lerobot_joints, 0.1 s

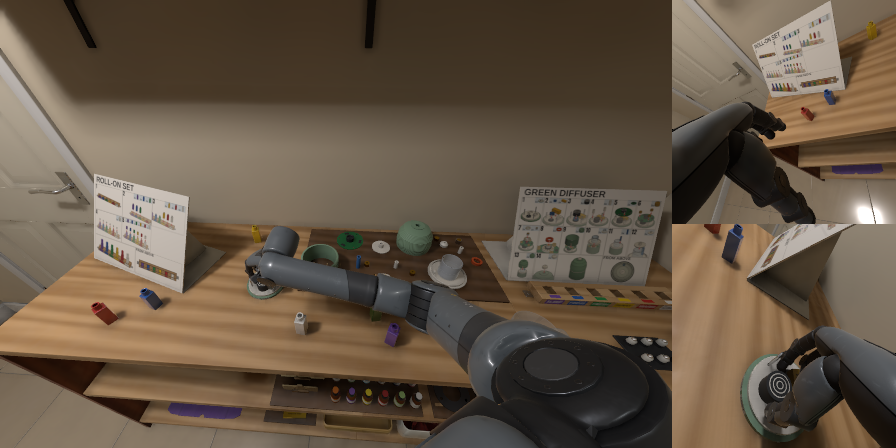R joints 39 28 -48 92 32 -63 27, 628 -25 39, -1 0 -100, 87 50 -1, 27, tips 17 16 124, 26 76 125, 6 44 74, -13 40 66. L joints -6 57 37 135 67 -99 20, 427 428 291, -1 1 -100, -100 0 1, 96, tips 17 13 122, 29 -106 123, 6 -107 125, -18 -107 121. Torso joints 704. Base. Head -25 38. Camera 128 -37 611, 71 -33 -62, -43 -90 0
{"right_j1.pos": 39.2, "right_j2.pos": 28.4, "right_j3.pos": -47.9, "right_j4.pos": 92.0, "right_j5.pos": 32.4, "right_j6.pos": -62.9, "right_j7.pos": 26.7, "right_grip.pos": 29, "right_thumb_x.pos": 16.7, "right_thumb_y.pos": 16.4, "right_thumb_z.pos": 123.7, "right_index_x.pos": 26.2, "right_index_y.pos": 76.4, "right_index_z.pos": 125.1, "right_middle_x.pos": 5.6, "right_middle_y.pos": 44.1, "right_middle_z.pos": 74.2, "right_ring_x.pos": -13.1, "right_ring_y.pos": 40.1, "right_ring_z.pos": 66.1, "left_j1.pos": -6.0, "left_j2.pos": 57.0, "left_j3.pos": 37.0, "left_j4.pos": 134.8, "left_j5.pos": 66.6, "left_j6.pos": -99.2, "left_j7.pos": 19.7, "left_grip.pos": 100, "left_thumb_x.pos": 16.9, "left_thumb_y.pos": 12.7, "left_thumb_z.pos": 121.9, "left_index_x.pos": 29.1, "left_index_y.pos": -106.0, "left_index_z.pos": 123.5, "left_middle_x.pos": 5.6, "left_middle_y.pos": -106.9, "left_middle_z.pos": 124.6, "left_ring_x.pos": -18.0, "left_ring_y.pos": -107.0, "left_ring_z.pos": 121.0, "t1.pos": 704.0, "forward.pos": 0.0, "left.pos": 0.0, "turn_left.pos": 0.0, "pan.pos": -25.2, "tilt.pos": 38.2}

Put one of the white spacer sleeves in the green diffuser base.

{"right_j1.pos": 39.6, "right_j2.pos": 28.6, "right_j3.pos": -47.5, "right_j4.pos": 92.7, "right_j5.pos": 32.8, "right_j6.pos": -63.7, "right_j7.pos": 26.8, "right_grip.pos": 28, "right_thumb_x.pos": 16.3, "right_thumb_y.pos": 16.0, "right_thumb_z.pos": 123.7, "right_index_x.pos": 26.7, "right_index_y.pos": 76.6, "right_index_z.pos": 125.1, "right_middle_x.pos": 5.6, "right_middle_y.pos": 44.1, "right_middle_z.pos": 74.2, "right_ring_x.pos": -13.1, "right_ring_y.pos": 40.0, "right_ring_z.pos": 66.8, "left_j1.pos": -6.0, "left_j2.pos": 57.0, "left_j3.pos": 37.0, "left_j4.pos": 134.8, "left_j5.pos": 66.6, "left_j6.pos": -99.2, "left_j7.pos": 19.7, "left_grip.pos": 100, "left_thumb_x.pos": 16.9, "left_thumb_y.pos": 12.7, "left_thumb_z.pos": 121.9, "left_index_x.pos": 29.1, "left_index_y.pos": -106.0, "left_index_z.pos": 123.5, "left_middle_x.pos": 5.6, "left_middle_y.pos": -106.9, "left_middle_z.pos": 124.6, "left_ring_x.pos": -18.0, "left_ring_y.pos": -107.0, "left_ring_z.pos": 121.0, "t1.pos": 704.0, "forward.pos": 0.0, "left.pos": 0.0, "turn_left.pos": 0.0, "pan.pos": -25.1, "tilt.pos": 38.2}
